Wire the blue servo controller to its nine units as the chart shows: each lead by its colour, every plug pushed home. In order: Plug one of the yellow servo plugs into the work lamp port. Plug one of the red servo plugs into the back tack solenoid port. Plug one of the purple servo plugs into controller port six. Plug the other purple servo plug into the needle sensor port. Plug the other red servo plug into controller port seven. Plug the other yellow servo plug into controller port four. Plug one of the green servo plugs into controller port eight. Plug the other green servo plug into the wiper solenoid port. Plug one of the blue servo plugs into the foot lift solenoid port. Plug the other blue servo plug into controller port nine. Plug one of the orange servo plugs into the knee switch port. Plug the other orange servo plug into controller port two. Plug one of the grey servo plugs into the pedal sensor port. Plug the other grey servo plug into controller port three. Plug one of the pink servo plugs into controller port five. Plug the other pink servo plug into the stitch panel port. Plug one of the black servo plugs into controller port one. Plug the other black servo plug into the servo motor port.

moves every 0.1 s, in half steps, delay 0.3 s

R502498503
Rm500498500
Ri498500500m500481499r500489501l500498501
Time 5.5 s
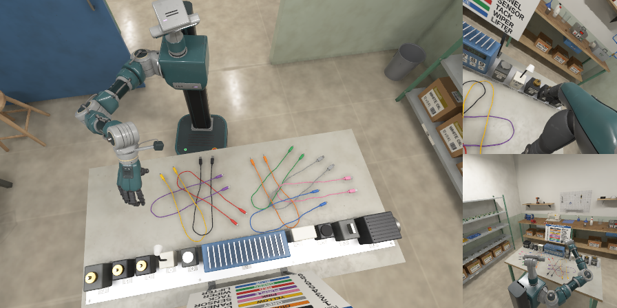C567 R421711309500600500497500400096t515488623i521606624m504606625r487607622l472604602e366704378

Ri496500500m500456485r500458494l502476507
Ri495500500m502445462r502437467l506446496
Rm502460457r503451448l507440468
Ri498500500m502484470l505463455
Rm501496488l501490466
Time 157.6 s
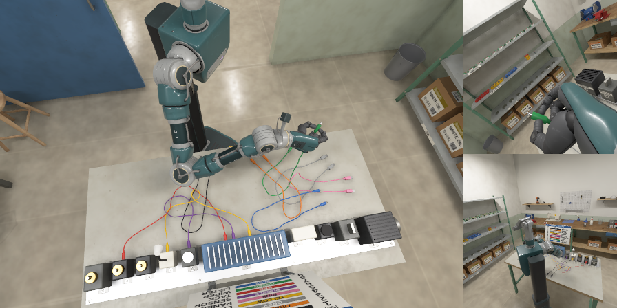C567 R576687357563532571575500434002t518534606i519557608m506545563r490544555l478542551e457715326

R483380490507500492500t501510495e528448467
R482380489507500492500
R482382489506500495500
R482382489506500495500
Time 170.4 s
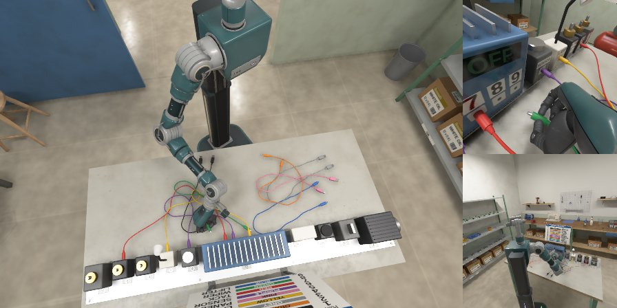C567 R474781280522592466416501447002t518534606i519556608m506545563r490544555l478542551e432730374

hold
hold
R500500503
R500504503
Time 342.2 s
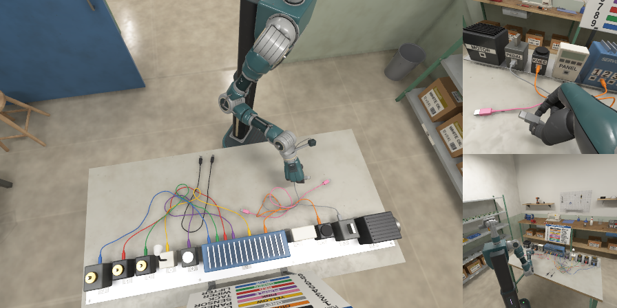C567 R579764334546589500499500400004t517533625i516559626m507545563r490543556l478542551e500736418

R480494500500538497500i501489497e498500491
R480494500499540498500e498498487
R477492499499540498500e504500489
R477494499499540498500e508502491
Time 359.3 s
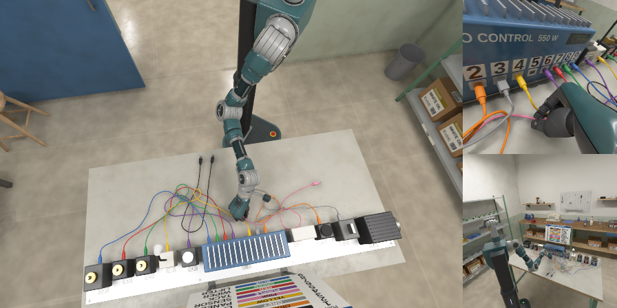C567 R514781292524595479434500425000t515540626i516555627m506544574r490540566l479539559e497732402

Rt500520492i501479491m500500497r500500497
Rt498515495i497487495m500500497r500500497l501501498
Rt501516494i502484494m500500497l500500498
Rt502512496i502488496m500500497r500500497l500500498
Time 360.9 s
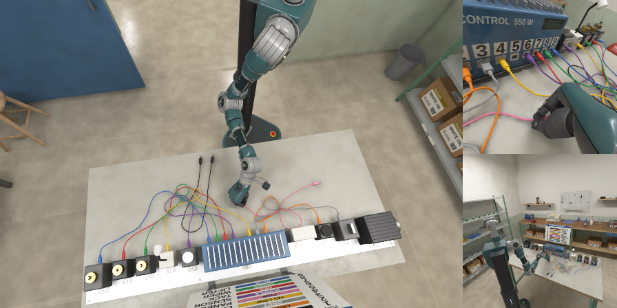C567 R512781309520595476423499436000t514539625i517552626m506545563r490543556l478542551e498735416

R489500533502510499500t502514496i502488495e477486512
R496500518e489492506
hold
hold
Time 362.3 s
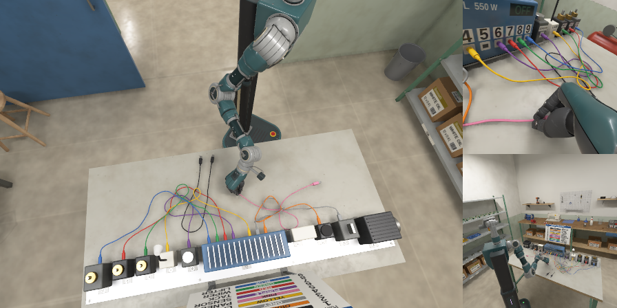C567 R507781321516595473415500447000t514540625i516552626m506545563r490543556l478542551e489730424

Rt502524492i502479491
Rt501526490i501477489
hold
hold
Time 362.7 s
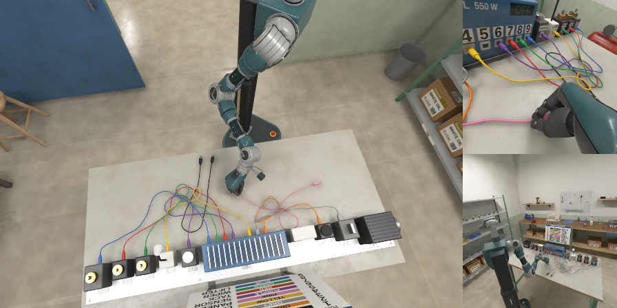C567 R507781321517595473415500447000t516540625i519552626m506545563r490543556l478542551e489730424

hold
hold
R494500519e479488508
R486498535e459472518
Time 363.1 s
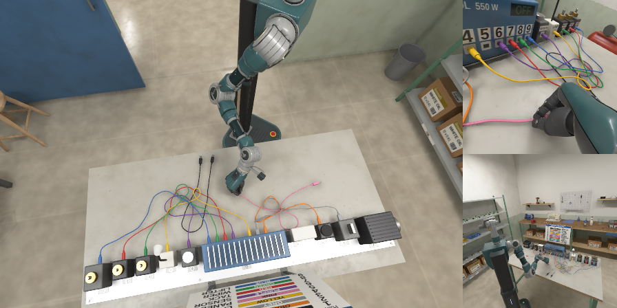C567 R508781321517595473415500447000t514542625i517553626m506545563r490543556l478542551e489730424

R480498547e449462523
R480498550e451458524
R483496550t502518494i503481493e452456523
R484496549t502512496i502486495e455458521
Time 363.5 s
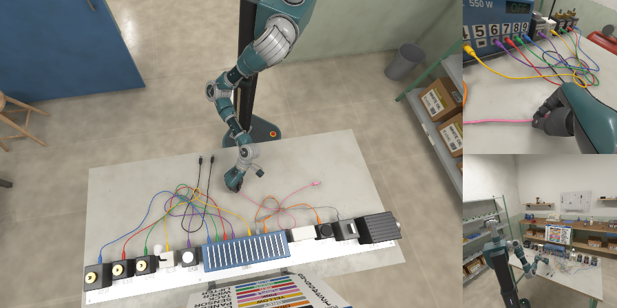C567 R506781325516595473415500447000t514542625i517553626m506545563r490543556l478542551e485728426

R486498538e470468517
R490500527e485482516
R498498514t502513496
hold
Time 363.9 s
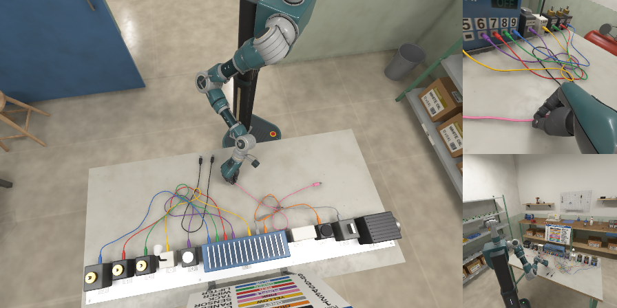C567 R502780335516595473415500447000t514542625i516554626m506545563r490543556l478542551e475719432

R501500502
hold
hold
hold
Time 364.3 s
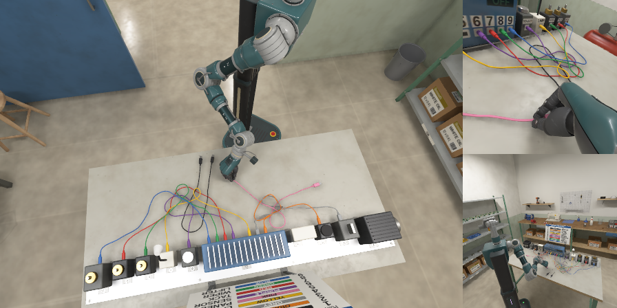C567 R501780337517595473415500447000t514542625i517554626m506545563r490543556l478542551e473716434

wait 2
R496500515501502502500
R491498532
R488498541498502501500
R488498544498502501500
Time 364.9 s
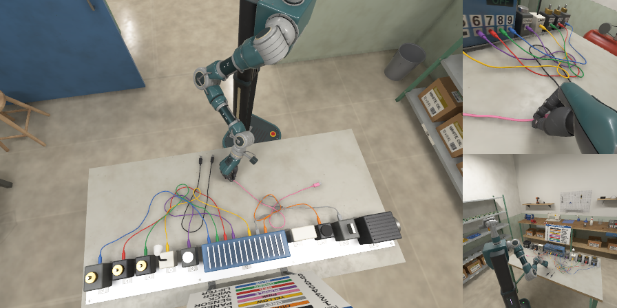C567 R500780338517595473415500447000t514542625i517554626m506545563r490543556l478542551e473716434

R488500544500504500500e496482535
R489500538
R493500530500502500500
R497500522
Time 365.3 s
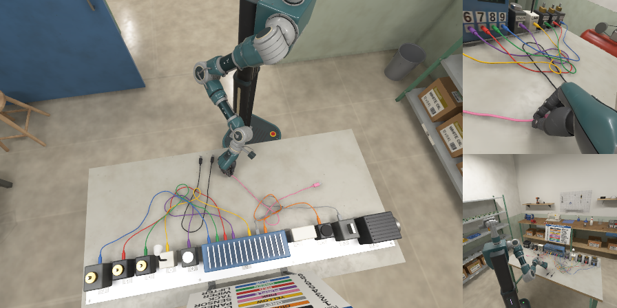C567 R498780345515595473414499449000t514542625i517554626m506545563r490543556l478542551e473714442

R500500513
hold
hold
hold
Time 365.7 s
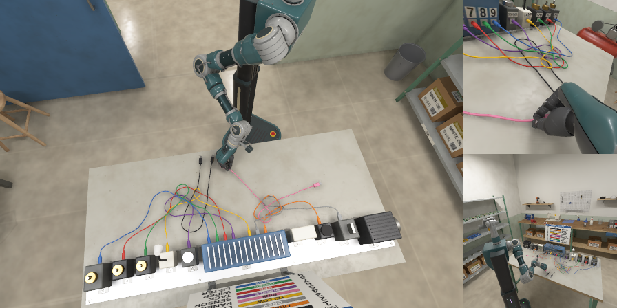C567 R496780351515595473413499450000t514542625i517554626m506545563r490543556l478542551e473711448

hold
R507498500500512500500
R510498497500526500500
R515500496500534500500t502514495e538546484
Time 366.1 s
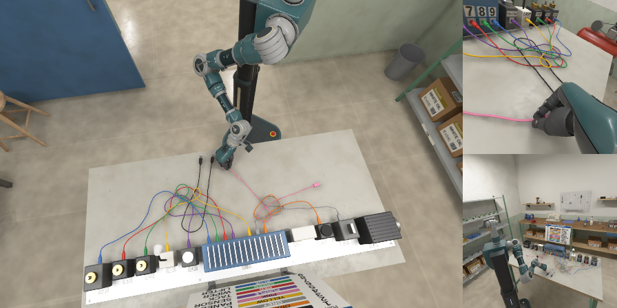C567 R495780352515595473413499450000t514542625i517554626m506545563r490543556l478542551e473711448

R516502498500536500500t502513496e530538473
R516502495500536500500e519532461
R516502495500536500500e514528455
R514500495501536502500e513526450
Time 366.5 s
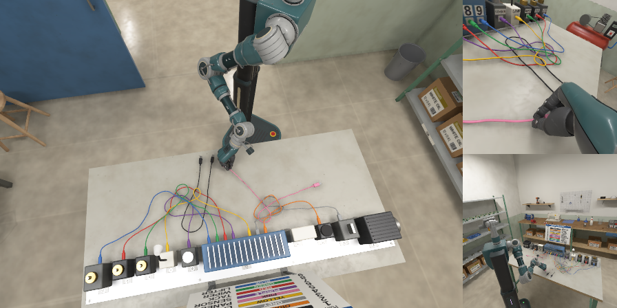C567 R497780351511595471407500464000t514542625i517554626m506545563r490543556l478542551e478717447

R515500496501534502500e511522452
R512500496500526500500t502514495e509516458
R510500497500520500500i502484494e506512471
Rt502508497i501491497m500499502r500499502l500499501
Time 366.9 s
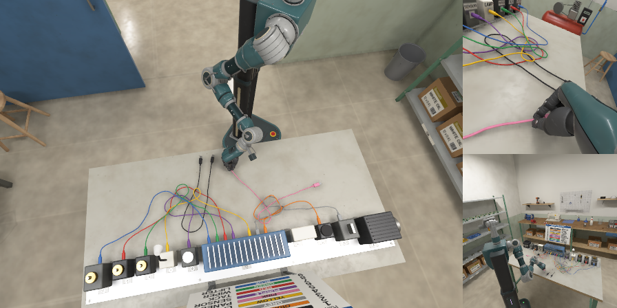C567 R499780350503595469401500489000t514542625i517554626m506545563r490543556l478542551e481723439

Rt501495499i499503499m500499506r500499504l500499503
Rt502487499i499512499m500499510r500497507l501497506
Rt502486499i498514499m500500509r500498507l501498507
Rt502488499i499512499m500499504r500499505
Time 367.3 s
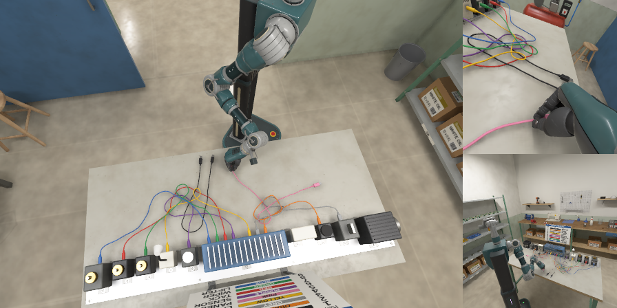C567 R501780350498595469400499504000t513541625i516554626m506545563r490543556l478541551e483725433

Rt500495500i499504500m500500502
Rt500499500r500500502l500500501
R501496502t500500501i500500501r500500501
R502482506e482488493
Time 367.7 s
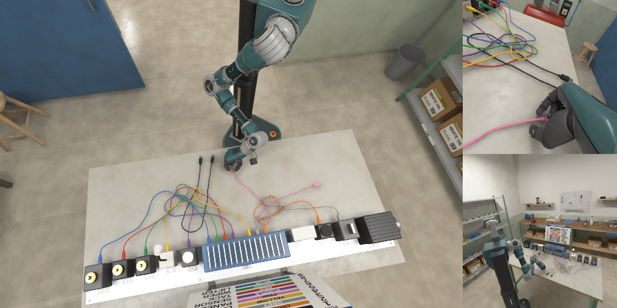C567 R501780350498595469400499504012t515528624i515566625m506544574r490540564l479538558e483725433

R504468515496500501500e470476493
R507472532490500500500e475476516
R510486547487500500500e488480541
R511494544488500501500e498486544
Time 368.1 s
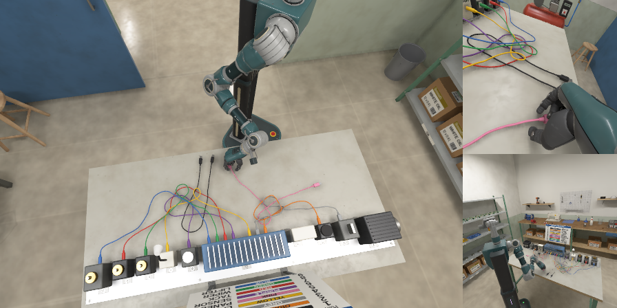C567 R501779350498595469400499504015t515526625i515568626m506544574r490540566l479538559e482724433

R508496531490500500500e499490533
R506500515e499496516
R504500505
hold
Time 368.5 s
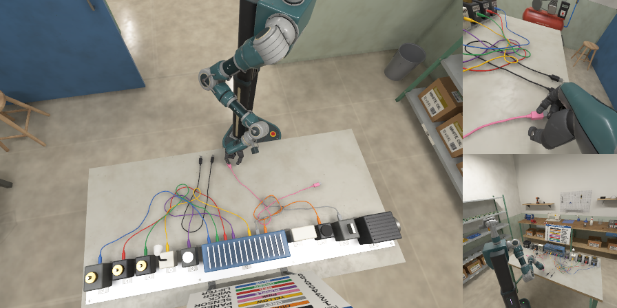C567 R502775358498592462400499504015t515526625i515568626m506544574r490540566l479538559e478720439

hold
R499496496504494495500
R494490489509486488500
R490486483514476482500
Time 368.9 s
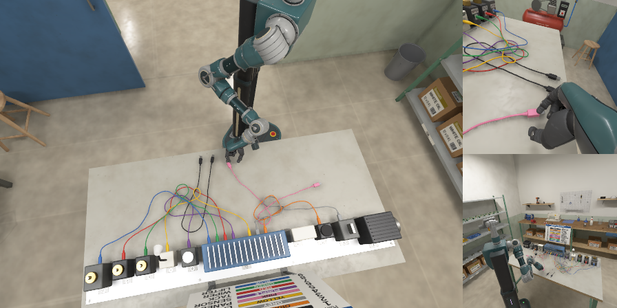C567 R502775359499591459400500504015t515526625i515568626m506544574r490540566l479538559e478719441

R486482478518468477500
R485480474524460472500e434428472
R486478468529454471500e442434469
R489480466530448473500e467462472
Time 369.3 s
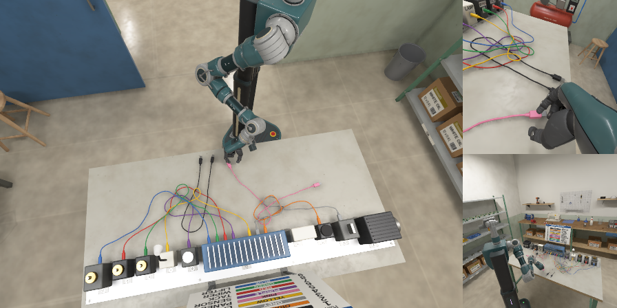C567 R502773357509593465400507495015t515526625i515568626m506544574r490540566l479538559e473715441

R493482468529446476500e488492477
R496484468527444480500e501510467
R497488470526440485500e509522458
R501494472524438489500e516530451
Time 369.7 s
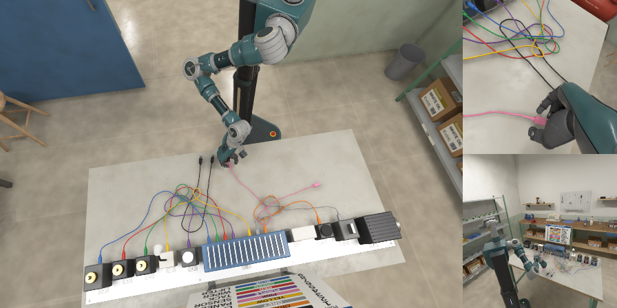C567 R499770352535593491410530468015t515526625i515568626m506544574r490540566l479538559e463704435

R505496476522436493500e522536446
R510494483515436496500e514524452
R512490489507438500500e497498460
R513488498497440500500e492488479
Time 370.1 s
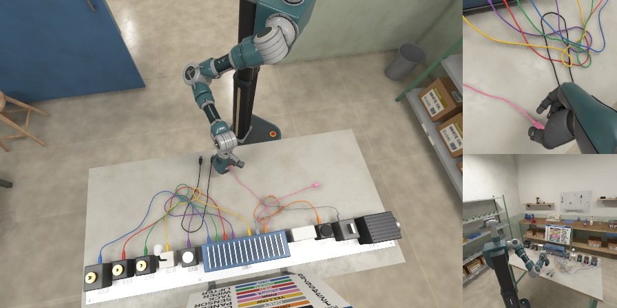C567 R498767347542587525434548443015t515526625i515568626m506544574r490540566l479538559e465707427

R515486506490444500500e501502504
R517484512480448497500e503506528
R518482517475452493500e509512546
R515484521474454489500e517514557
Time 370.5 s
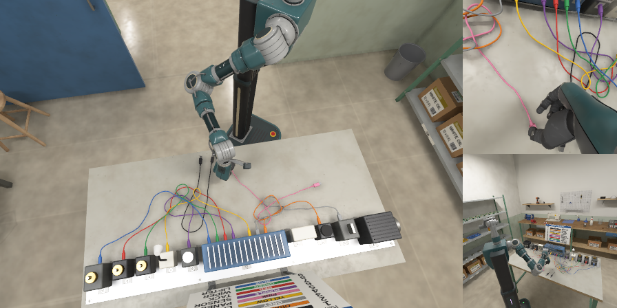C567 R500765345527584546465554423015t515526625i515568626m506544574r490540566l479538559e465709420

R517486522472456483500e515508561
R518486524472458479500e508496561
R519486526472460476500
R518488524473464473500
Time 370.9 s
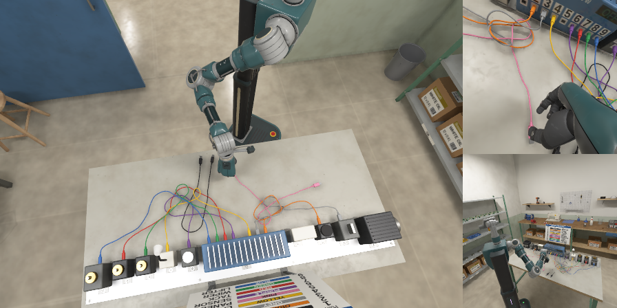C567 R502762347515590540498541409015t515526625i515568626m506544574r490540566l479538559e467711429

R515490521477466472500
R513492518483472473500
R512494516485476476500
R510496513488480481500
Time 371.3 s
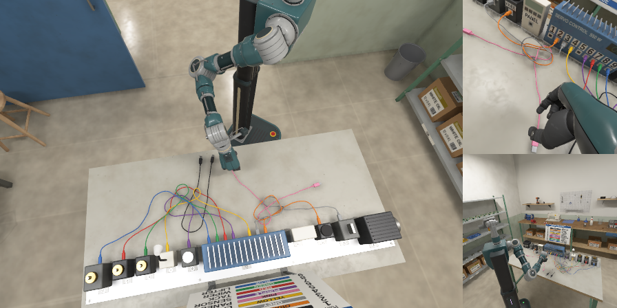C567 R506759352521594527530520407015t515526625i515568626m506544574r490540566l479538559e469710441

R508496511492484486500
R505498506497492492500
hold
hold
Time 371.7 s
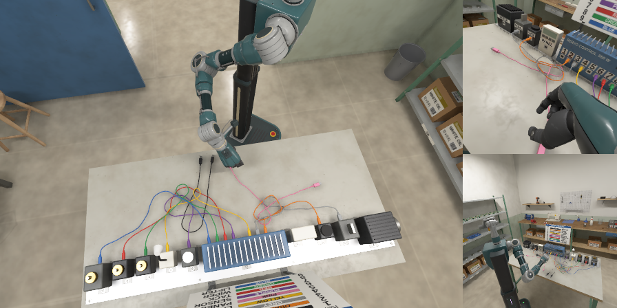C567 R508758355532592521549503413015t515526625i515568626m506544574r490540566l479538559e471710446

R503500500500500500500 B499499500
B493493500
B482484500
B472475499
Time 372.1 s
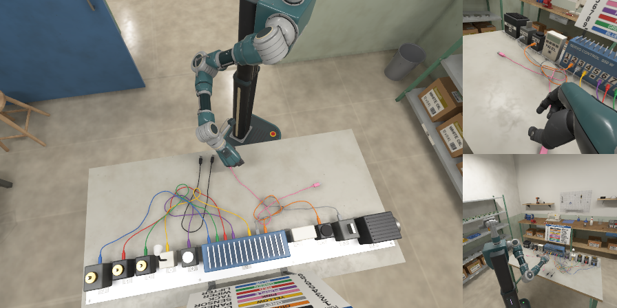C567 R509758356535591521552500415015t515526625i515568626m506544574r490540566l479538559e471710446

B469473499
B475478499
R505498504 B487489500
hold
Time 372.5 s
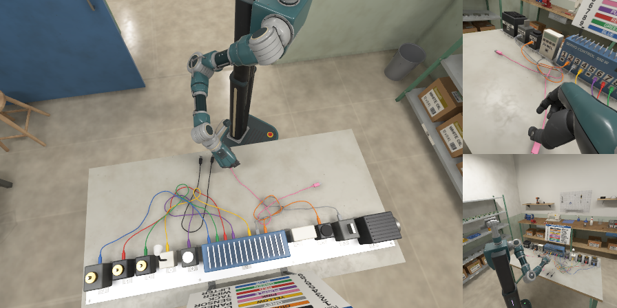C567 R501758354535591521552500415015t515526625i515568626m506544574r490540566l479538559e463710444

hold
hold
hold
hold
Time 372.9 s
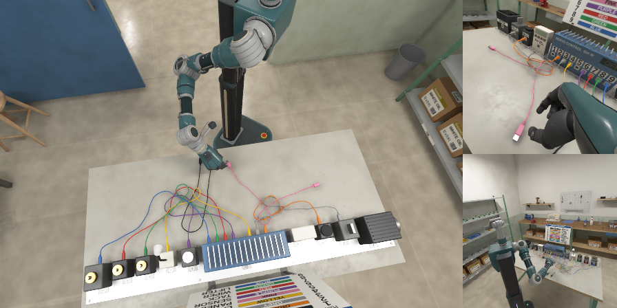C567 R491758352535591521552499415015t515526625i515568626m506544574r490540566l479538559e454710443

hold
hold
hold
hold
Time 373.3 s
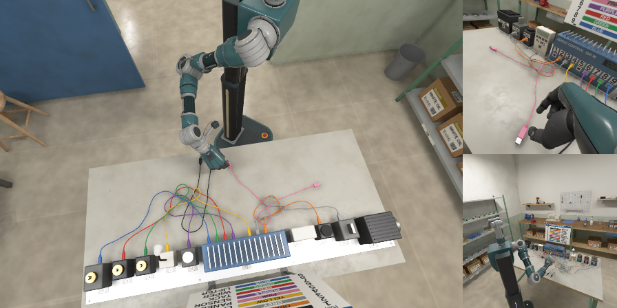C567 R492758352535591521552499415015t515526625i515568626m506544574r490540566l479538559e455710443

hold
R504502499502492506500
R508504497505482514500
R511506494508472521500
